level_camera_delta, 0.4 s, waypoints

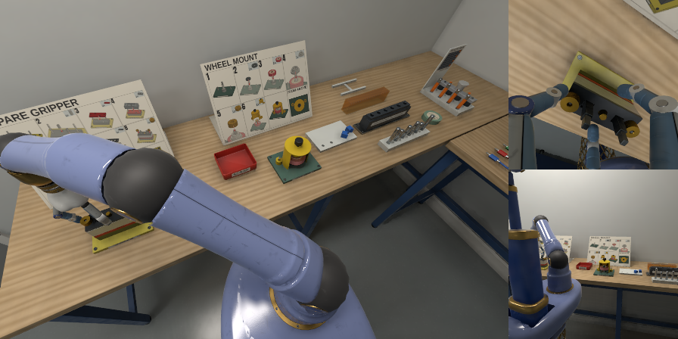R -436 566 264, 0 100 -1, 91 0 42, 75, tips 0 -47 147, 39 23 147, -39 22 146. Base. Head -14 54. Camera 666, 0 81 59, 100 0 0

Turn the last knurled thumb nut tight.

R521500482500499499498t500502500i500500500m500501500 B500500501
